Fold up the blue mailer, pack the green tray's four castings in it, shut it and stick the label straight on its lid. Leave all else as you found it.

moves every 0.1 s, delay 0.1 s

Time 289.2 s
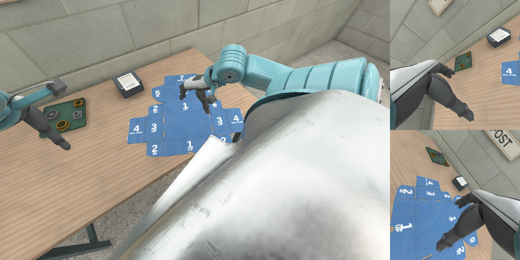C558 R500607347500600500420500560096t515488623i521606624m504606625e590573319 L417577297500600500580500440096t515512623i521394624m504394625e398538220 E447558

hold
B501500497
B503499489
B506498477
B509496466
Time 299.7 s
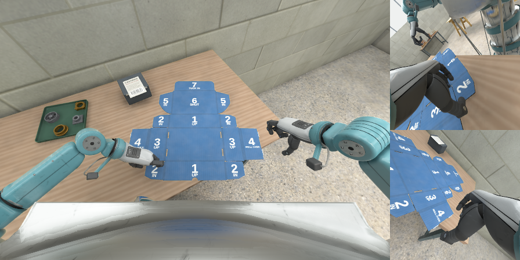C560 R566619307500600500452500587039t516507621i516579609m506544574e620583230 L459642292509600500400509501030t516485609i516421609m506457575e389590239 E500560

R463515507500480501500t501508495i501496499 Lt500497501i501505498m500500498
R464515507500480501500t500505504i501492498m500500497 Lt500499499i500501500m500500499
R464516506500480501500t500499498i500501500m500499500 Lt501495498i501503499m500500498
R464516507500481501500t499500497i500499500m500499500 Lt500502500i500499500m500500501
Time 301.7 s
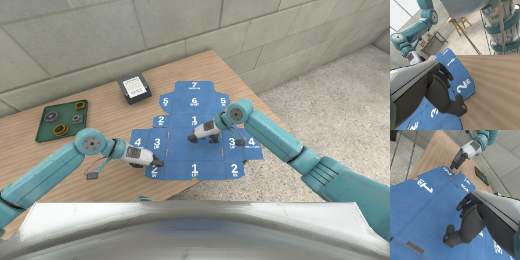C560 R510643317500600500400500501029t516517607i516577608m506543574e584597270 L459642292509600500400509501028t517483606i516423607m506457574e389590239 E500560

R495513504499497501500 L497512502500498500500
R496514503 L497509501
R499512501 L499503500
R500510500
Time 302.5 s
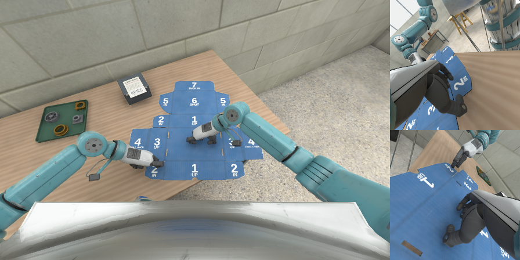C560 R508649319500600500400500499028t517517606i516577607m506543574e580598271 L458646292509600500400509499028t517483606i516423607m506457574e389590238 E500560

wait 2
Rt499499500
hold
Ri499501501 L499500502
Rt498499500
hold
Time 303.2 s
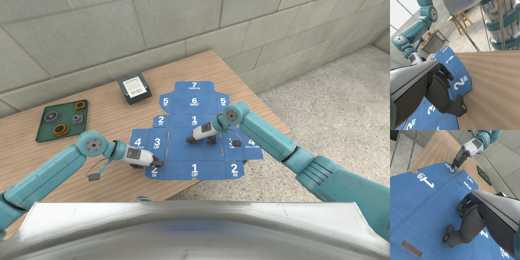C560 R508649319500600500400500499029t516517607i516577607m506543574e581598271 L458646293509600500400509499028t517483606i516423607m506457574e389590238 E500560

hold
R500510500 L500504501
R500511500 L500509500
R500512500i499502502 L500510500
L500508501
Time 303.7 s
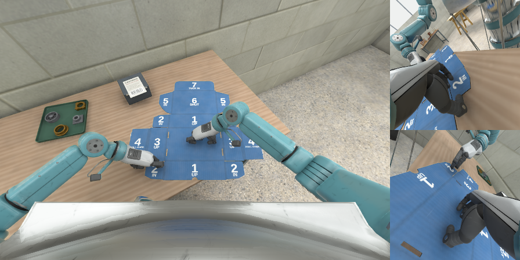C560 R508649319500600501400500499029t516516607i516576607m506543574e580598271 L458648293509600500400509499028t517483606i516423607m506457574e390591238 E500560

L503504502
Ri499503502 L506501502
R501512500t498500501 L507500501
Ri499504502 L506499501
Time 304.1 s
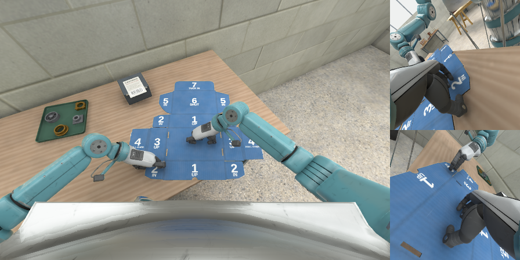C560 R508649319500600501400500499029t516516607i516576607m506543574e580598271 L460649293509600500400509499028t517483607i516423607m506457574e391592239 E500560

L505496501t499500500
Rt497501500 L504491501
L505486501t499498499
Ri499504502 L507483501
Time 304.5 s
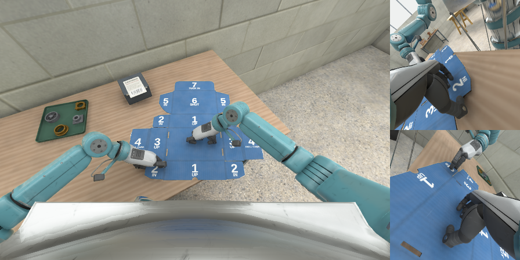C560 R508649319500600501400500499028t516516607i516576607m506543574e581598271 L461646293508600500400508499031t516486608i516423607m506457574e391592239 E500560

L512479501t499496498e503502504
Ri499505502 L517476501e506505507
L524477501t499495498
L529480502
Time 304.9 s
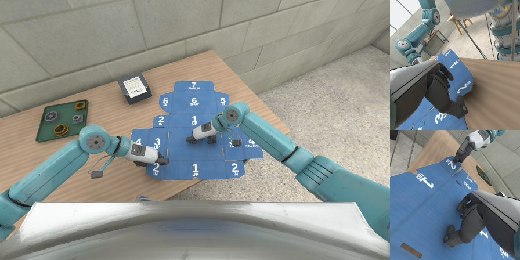C560 R508649319500600501400500499028t515517607i516576607m506543574e581598271 L465637293508600501400508499030t517485607i516423607m506457574e391592241 E500560

L535486502
Ri499506502 L538495501t498497499
Rt499499500 L537504501499500500500
L535511502
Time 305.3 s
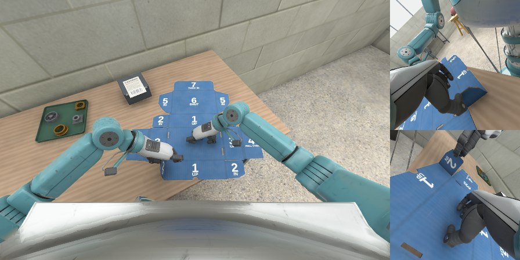C560 R508649319500600501400500499028t515518606i516577607m506543574e580598271 L479631293508600501400508499025t516480605i516423607m506457574e398596247 E500560

L532519502t499502501
Ri499506503 L529526502t499504501
Rt500498501 L522530501
L515530501t500503500
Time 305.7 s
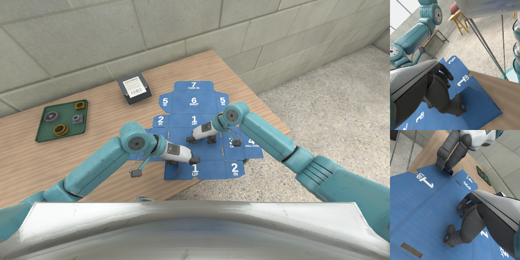C560 R508649319500600501400500499028t515517606i516577607m506543574e580598271 L493641293508600500400508498027t515482606i516423607m506457574e411603250 E500560

L508522501
Rt500498501 L502509501t501502500
L496491501e498499498
L491477501
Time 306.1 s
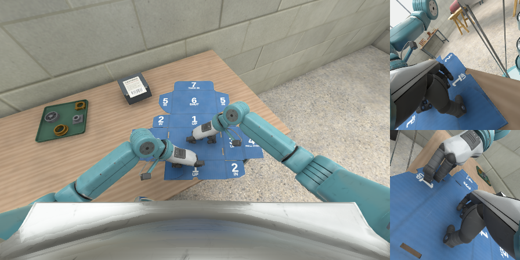C560 R508649319500600501400500499029t516517607i516577607m506543574e580598271 L494646293508600500400508499028t515483607i516423607m506457574e414604249 E500560

R501512498i498506503 L483470501
L478470501
L480467503t501500500
L485465507
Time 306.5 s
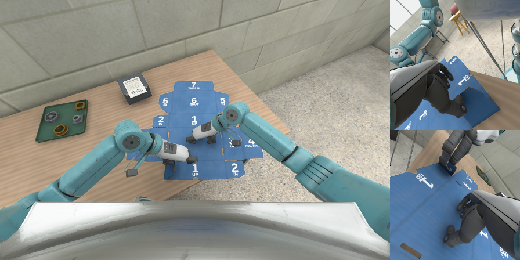C560 R508649319499600501400499499029t515517607i516577607m506543574e580598271 L487634293508600500400508498029t516484607i516423607m506457574e408601249 E500560

Rt501498501 L488477521
L488492536
L485502545
Rt501498500 L482506547
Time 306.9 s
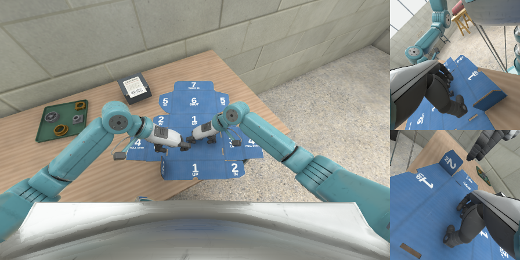C560 R508649319499600501400499499029t516516607i516577608m506543574e580598271 L482626303508600500400508499029t517484607i516423607m506457574e405598256 E500560

L479510546e505494520
L477513545e506494518
L475516543
L473518542
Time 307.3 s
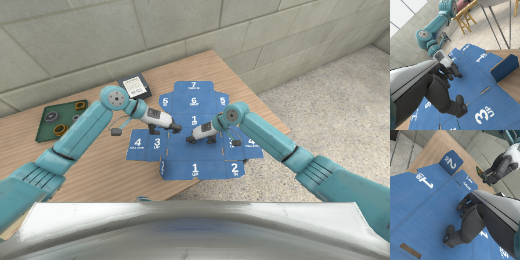C560 R508649319499600501400499499029t516516607i516577608m506543574e580598271 L471631324508600500400508499029t517484607i516423607m506457574e407594267 E500560

L473518541
L474518540
L476520536
L480522530
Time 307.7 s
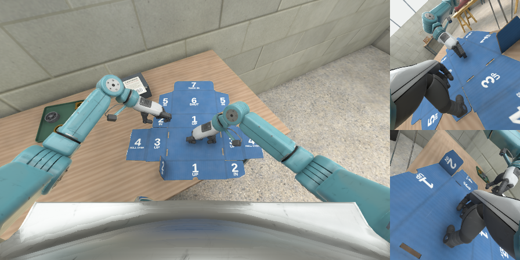C560 R508649319499600501400499499029t516516607i516577608m506543574e580598271 L462637339509600499400509499029t517484607i516423607m506457574e410590275 E500560

Rt502499500 L488522518
L495519507
L499512502
L499505501
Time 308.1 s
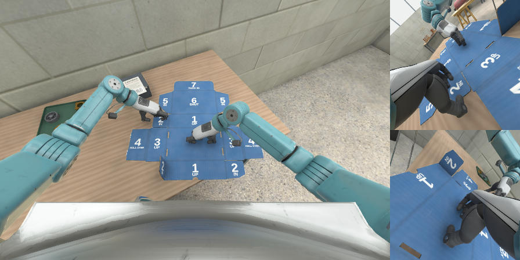C560 R508649319499600501400499498029t516517607i516577608m506543574e580598271 L458646345508600500400508499029t517484607i516423607m506457574e415588281 E500560

hold
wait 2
Rt502498501
L500502501
Ri499506502
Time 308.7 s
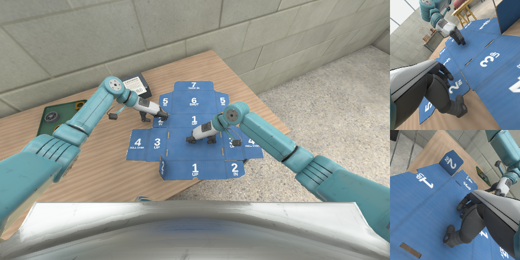C560 R508649319499600501400499498029t516517607i516577608m506543574e580598271 L457646345508600500400508499029t517484607i516423607m506457574e415588281 E500560

hold
hold
L499504501
L499508500500499499500
L499509500
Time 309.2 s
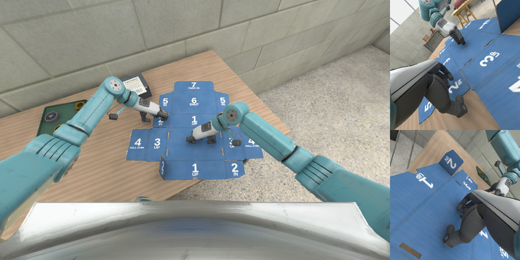C560 R508649320499600501400499499029t516516607i516578607m506543574e580598271 L457647345508600500400508499029t517484607i516423607m506457574e416588281 E500560

L500507500
L504504501
Rt502499500 L507502501
L507501501
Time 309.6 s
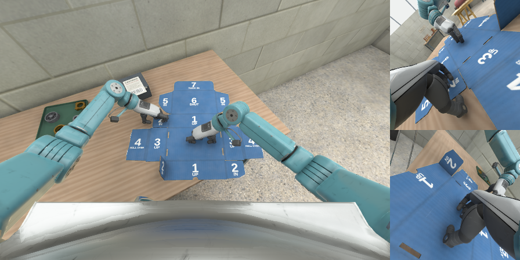C560 R508649320499600501400499499029t516516607i516578607m506543574e580598271 L458649345509600500400509498029t517484607i516423607m506457574e417589280 E500560

L506500501t500499500
L504496501t499499500
Ri498505502 L503492501
L504487501
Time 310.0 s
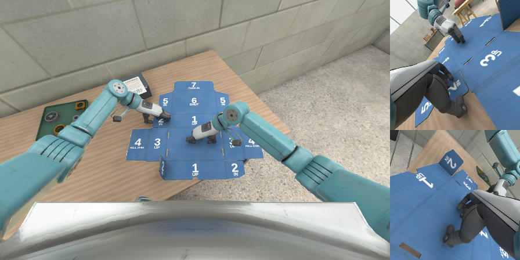C560 R508649320499600501400499498029t516517607i516578607m506543574e581598271 L460648345509600500400509498030t517485608i516423607m506457574e417589280 E500560

L506484501
Ri499504502 L511480501t499498498
L517477501t499497498
L524476501
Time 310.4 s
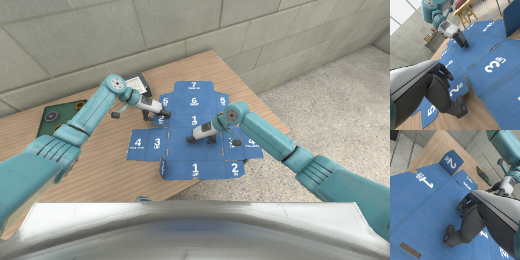C560 R508649320499600501400499498029t516517607i516578607m506543574e581598271 L461642345508600500400508497030t517485608i516423607m506457574e416589280 E500560

Ri498504503 L530480501t498496498
L535487501
L538496501
L538505502
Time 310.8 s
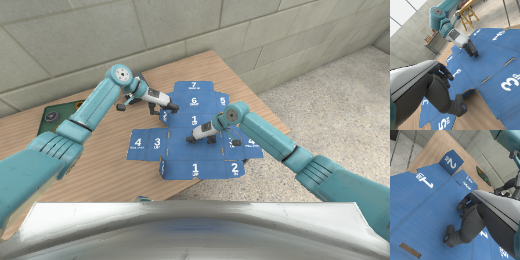C560 R508649320499600501400499499029t516517607i516578608m506543574e580598271 L474632345508600501400508497026t516481606i516423607m506457574e420588283 E500560

Rt501498500i498503502 L535512502t498501500
L532520502t498503501
L529523502
L522528501t500502500
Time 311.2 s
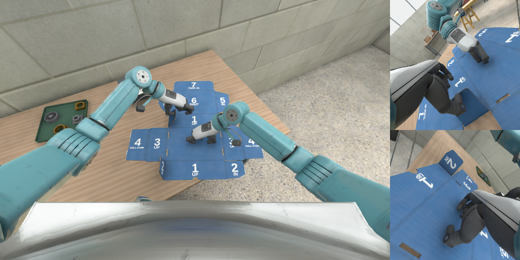C560 R508649319499600501400499498029t516516607i516578608m506543574e580598271 L488637345509600500400509498027t514482606i516423607m506457574e430589285 E500560

L515530501t501502500
Ri499503502 L508523501
Lt501502500
L496491501
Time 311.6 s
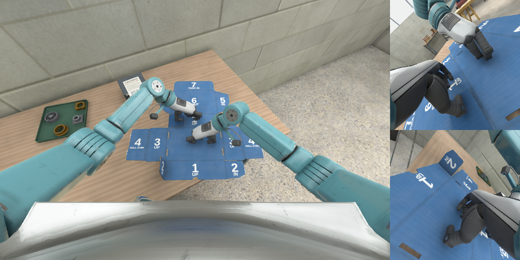C560 R508649319499600501400499499029t516516607i516578608m506543574e580598271 L494646346509600500400509498028t515483606i516423607m506457574e436589286 E500560

L491478500
L483471500
L477471500t501501500
L479467499t501500500
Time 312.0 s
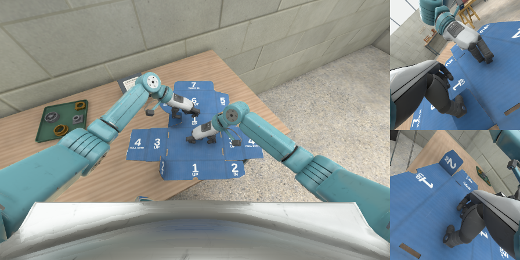C560 R508649319499600501400499499029t516516607i516578608m506543574e580598271 L490639345509600501400509498029t515484607i516423607m506457574e431589285 E500560

L485465495
Ri499503502 L489476481
L488492466
L481503459
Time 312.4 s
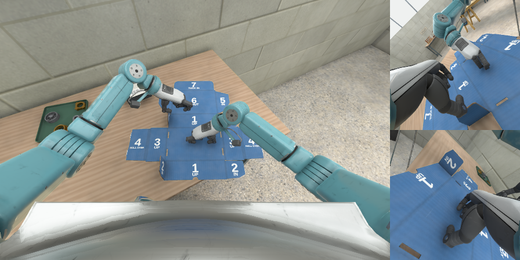C560 R508649319499600501400499499029t516516607i516578608m506543574e580598271 L483626340509600501400509498029t516484607i516423607m506457574e419591279 E500560

Ri499502502 L473508461
Rt501499500 L463512471
L456515482
L452517489
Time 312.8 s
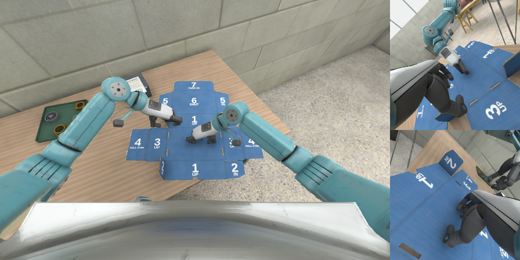C560 R508649320499600501400499499029t516516607i516578608m506543574e580598271 L472628326509600501400509497029t516484607i516423607m506457574e408593269 E500560

L451517491
L451517492
L452518492
Rt501499501 L456519493
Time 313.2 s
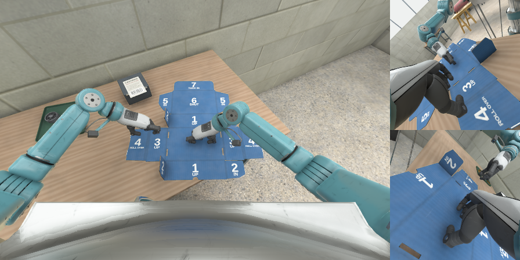C560 R508649320499600501400499499029t516516607i516578608m506543574e580598271 L452635321509600500400509498029t516484607i516423607m506457574e397591259 E500560

L463520494
L477521497
L491520499
Rt501500500 L499512501
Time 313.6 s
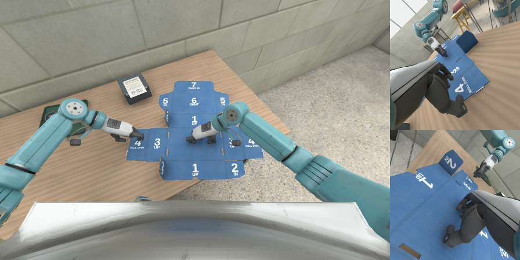C560 R508649320499600501400499499029t516516607i516578608m506543574e580598271 L436644318509600500400509498029t516484607i516423607m506457574e393590253 E500560

hold
L500501501
hold
hold
L500504501
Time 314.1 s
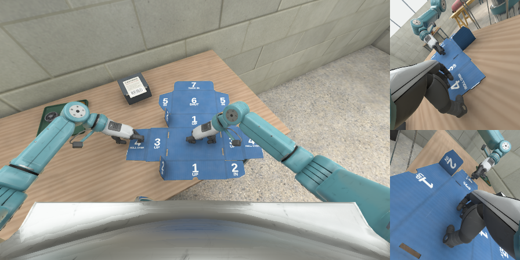C560 R508649320499600501400499499029t516516607i516578608m506543574e580598271 L436646318509600500400509498029t516484607i516423607m506457574e393590253 E500560

L500508501
Rt500500501 L501509501
L501507501
Ri499501502 L504504501
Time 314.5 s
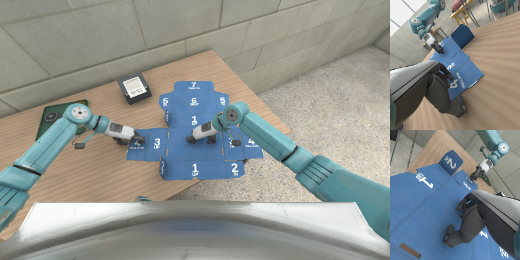C560 R508649319499600501400499499029t516516607i516578608m506543574e580598271 L437649318509600500400509498029t516484607i516423607m506457574e394591254 E500560

L507502501
L508501501
L507500501500500499500
L504496501500500493500t499499500
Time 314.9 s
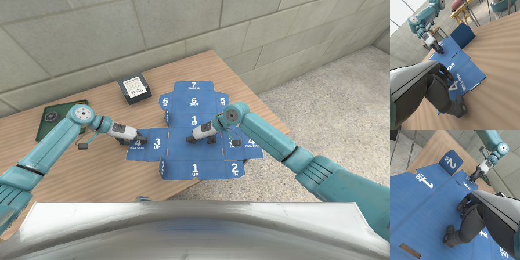C560 R508649320499600501400499499029t516516607i516578608m506543574e580598271 L439649318509600500400509498030t517485607i516423607m506457574e395591254 E500560

Rt499500501 L502492500500500487500
L501488500500500483500t499497499
L500487501500500481500t499496498
L502485501500500480500
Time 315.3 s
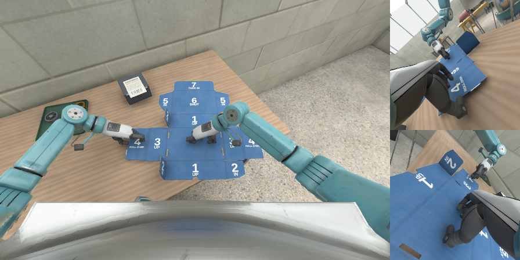C560 R508649320499600501400499499029t516516607i516578608m506543574e581598271 L439645318527596501404527497031t516486608i516423607m506457574e395592253 E500560

Rt498500500 L504483501501500479500t499496498
L507480501501501479500t499496498
Rt498501500 L509480501500501481500
L515479501500500487500
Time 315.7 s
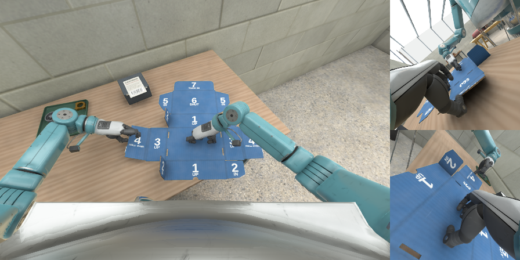C560 R508649320499600501400499499029t516516607i516577608m506543574e581598271 L441637318553585501415553498028t516483606i516423607m506457574e397593253 E500560

L520478501500500494500
L526476501500500499500
L529475501500500503500t499500500
L533475502499500507500
